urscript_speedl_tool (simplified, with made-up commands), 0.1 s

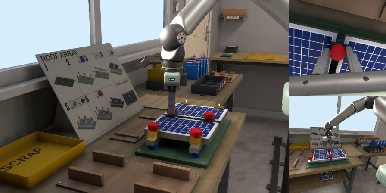R 84 291 945, 0 100 0, 11 0 99, 31. Base. Camera 1197, 0 26 97, 100 1 0

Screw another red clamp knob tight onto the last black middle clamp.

speedl(in_tool([0.000, 0.000, 0.000, 0.00, 0.00, 2.24]), a=5)
rq_move(207)
set_base([0.000, 0.000, 0.00])
